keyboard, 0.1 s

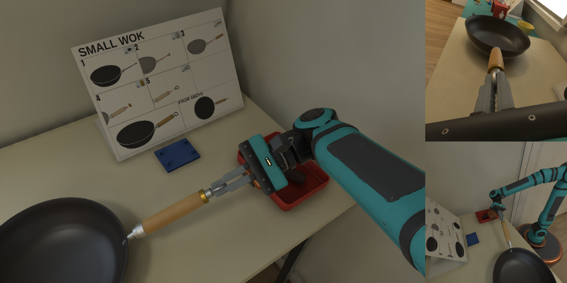R 26 511 344, -87 34 -35, -49 -49 72, 5. Camera 657, 2 74 67, 100 -3 0

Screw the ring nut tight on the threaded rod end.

> k6 e2 l2 x5
